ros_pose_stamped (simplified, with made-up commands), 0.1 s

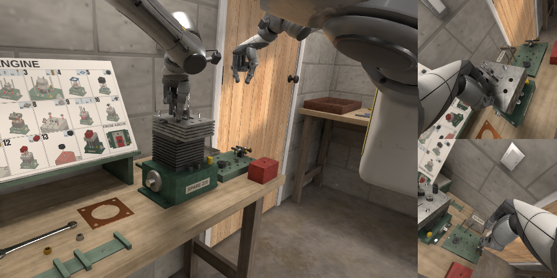R 592 -246 353, 0 0 -100, 100 -1 0, 11, tips 15 31 134, 17 70 135, 7 47 80, -11 44 71. L 610 16 255, 0 2 -100, -84 55 1, 7, tips 16 -34 134, 17 -67 135, 7 -47 75, -11 -43 67. Base. Camera 42 512 422, 64 -71 -29, -73 -68 6
right_pose: {position: {x: 0.5918, y: -0.2460, z: 0.3527}, orientation: {x: 0.710, y: 0.705, z: 0.001, w: 0.000}}
right_gripper: {position: 0.0109}
right_thumb: {thumb_x: 0.0155, thumb_y: 0.0315, thumb_z: 0.1337}
right_index: {index_x: 0.0169, index_y: 0.0700, index_z: 0.1352}
right_middle: {middle_x: 0.0068, middle_y: 0.0471, middle_z: 0.0799}
right_ring: {ring_x: -0.0106, ring_y: 0.0436, ring_z: 0.0711}
left_pose: {position: {x: 0.6100, y: 0.0160, z: 0.2555}, orientation: {x: -0.475, y: 0.880, z: 0.010, w: 0.003}}
left_gripper: {position: 0.0067}
left_thumb: {thumb_x: 0.0159, thumb_y: -0.0343, thumb_z: 0.1338}
left_index: {index_x: 0.0170, index_y: -0.0670, index_z: 0.1353}
left_middle: {middle_x: 0.0072, middle_y: -0.0474, middle_z: 0.0755}
left_ring: {ring_x: -0.0107, ring_y: -0.0434, ring_z: 0.0665}
base: {forward: 0.0000, left: 0.0000, turn_left: 0.000}

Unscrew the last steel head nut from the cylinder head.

right_pose: {position: {x: 0.5919, y: -0.2463, z: 0.3522}, orientation: {x: 0.710, y: 0.705, z: 0.000, w: 0.000}}
right_gripper: {position: 0.0105}
right_thumb: {thumb_x: 0.0156, thumb_y: 0.0314, thumb_z: 0.1337}
right_index: {index_x: 0.0168, index_y: 0.0696, index_z: 0.1351}
right_middle: {middle_x: 0.0068, middle_y: 0.0472, middle_z: 0.0801}
right_ring: {ring_x: -0.0106, ring_y: 0.0438, ring_z: 0.0708}
left_pose: {position: {x: 0.6103, y: 0.0164, z: 0.2557}, orientation: {x: -0.302, y: 0.953, z: 0.001, w: 0.000}}
left_gripper: {position: 0.0056}
left_thumb: {thumb_x: 0.0159, thumb_y: -0.0353, thumb_z: 0.1338}
left_index: {index_x: 0.0170, index_y: -0.0650, index_z: 0.1353}
left_middle: {middle_x: 0.0062, middle_y: -0.0474, middle_z: 0.0805}
left_ring: {ring_x: -0.0107, ring_y: -0.0434, ring_z: 0.0715}
